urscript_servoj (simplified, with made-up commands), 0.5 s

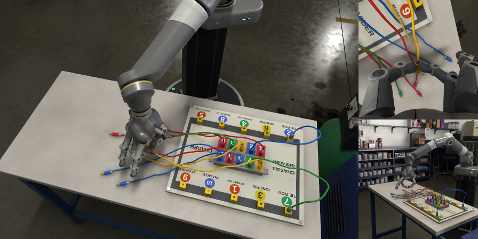R joints 17 57 -36 75 29 64 -27, 631 -410 92, 18 1 -98, 55 -83 9, 4, tips 0 -16 158, 30 100 174, 0 12 161, -30 99 174. Torso joints 811. Base. Camera 1084 -405 919, -55 12 -83, 22 98 0
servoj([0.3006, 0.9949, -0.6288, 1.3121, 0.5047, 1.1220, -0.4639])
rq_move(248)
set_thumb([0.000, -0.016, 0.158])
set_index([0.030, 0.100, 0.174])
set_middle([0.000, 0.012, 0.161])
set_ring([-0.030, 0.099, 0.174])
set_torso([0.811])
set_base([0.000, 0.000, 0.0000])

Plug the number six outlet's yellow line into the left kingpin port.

servoj([0.2829, 0.7107, -0.5910, 1.5417, 0.7192, 1.0637, -0.5132])
rq_move(255)
set_thumb([0.000, 0.000, 0.149])
set_index([0.030, 0.097, 0.175])
set_middle([0.000, -0.013, 0.144])
set_ring([-0.030, 0.098, 0.175])
set_base([0.000, 0.000, -0.0005])
